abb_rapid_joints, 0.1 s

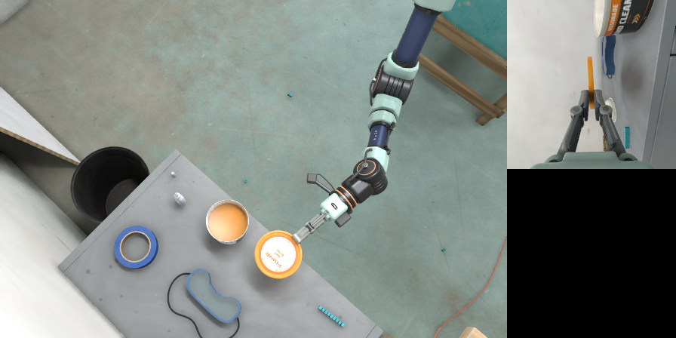R joints -23 17 91 -55 -40 -38, 632 131 121, 98 -16 -12, -12 2 -99, 8. Torso joints 279. Base. Camera 840 165 1230, -23 -20 -95, -66 75 0
MoveAbsJ [-22.7,16.8,90.8,-55.2,-40.0,-37.8], vmax, fine, tool0;
g_MoveTo 8.5;
Set_torso [278.5];
Set_base [0.0,0.0,0.0];

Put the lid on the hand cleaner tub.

MoveAbsJ [-16.7,18.6,92.5,-42.7,-40.7,-49.9], vmax, fine, tool0;
g_MoveTo 0.0;
Set_base [-0.2,-0.2,0.0];
